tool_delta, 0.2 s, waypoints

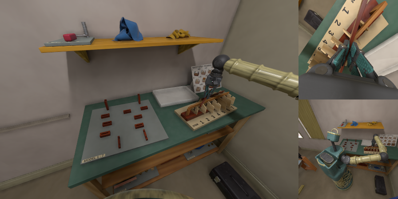R 422 395 606, -1 100 0, -76 0 65, 7. Base. Head 1 36. Camera 1484, 0 58 81, 100 0 0

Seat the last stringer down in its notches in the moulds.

R458470497500500514493 B500500500 E500500
